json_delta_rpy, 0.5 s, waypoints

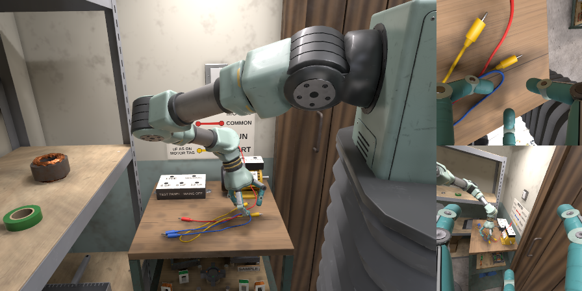R 450 -157 519, 3 100 -9, 95 -6 -29, 142, tips 0 -82 147, 71 41 147, -71 41 147. L 356 351 49, -2 -35 -94, 50 -82 29, 50, tips 0 34 137, 27 -16 135, -28 -16 135. Base. Camera -415 251 558, 91 24 -35, 25 -97 -2

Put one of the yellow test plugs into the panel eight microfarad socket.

{"right": {"position": {"x": -0.4, "y": -0.2, "z": 0.1}}, "left": {"position": {"x": 23.7, "y": 27.4, "z": 11.6}, "rotation": {"roll": -0.1, "pitch": -5.3, "yaw": 5.2}, "grip": 0.16, "thumb": {"thumb_x": 0.0, "thumb_y": -11.8, "thumb_z": -4.5}, "index": {"index_x": -12.2, "index_y": 7.6, "index_z": -1.6}, "middle": {"middle_x": 12.6, "middle_y": 7.3, "middle_z": -1.6}}, "base": {"forward": -0.1, "left": -0.1, "turn_left": 0.0}}
